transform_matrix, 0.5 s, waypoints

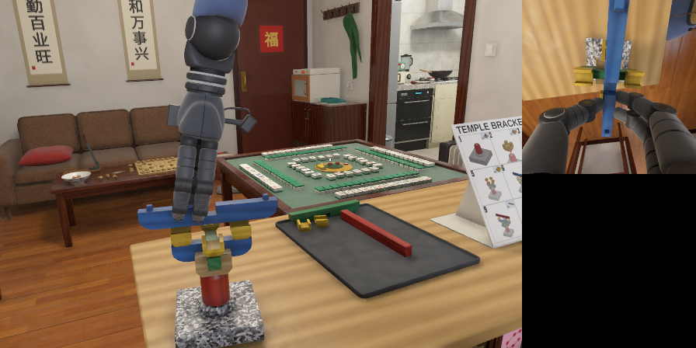R 654 355 218, -2 22 -97, -99 11 5, 14, tips 0 -19 175, 15 18 177, -15 18 177. Base. Camera 61 411 430, 92 -28 -27, -30 -95 -4
matrix: -0.116 -0.993 -0.025 0.654 -0.969 0.108 0.224 0.355 -0.220 0.050 -0.974 0.218; gripper: 0.014; thumb: 0.000 -0.019 0.175; index: 0.015 0.018 0.177; middle: -0.015 0.018 0.177
base: 0.000 0.000 0.000

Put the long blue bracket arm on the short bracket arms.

matrix: -0.107 -0.994 -0.022 0.653 -0.968 0.100 0.230 0.355 -0.227 0.046 -0.973 0.208; gripper: 0.000; thumb: 0.000 -0.003 0.168; index: 0.015 0.005 0.172; middle: -0.015 0.006 0.172
